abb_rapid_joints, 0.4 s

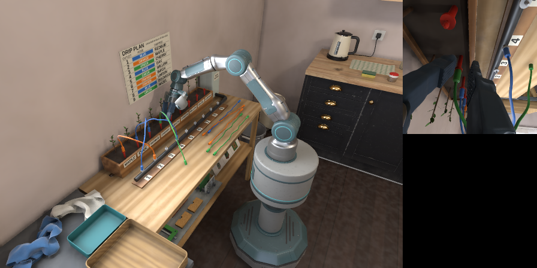R joints 13 38 81 33 58 -86, 699 -34 148, 21 42 -88, -84 54 6, 24. Torso joints 92. Base. Camera 170 1177 1001, 21 -78 -60, -97 -25 -1
MoveAbsJ [12.7,37.8,80.9,32.7,58.4,-85.9], vmax, fine, tool0;
g_MoveTo 24.2;
Set_torso [92.3];
Set_base [0.0,0.0,0.0];

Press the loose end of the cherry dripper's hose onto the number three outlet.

MoveAbsJ [13.5,25.9,99.3,32.9,54.0,-79.4], vmax, fine, tool0;
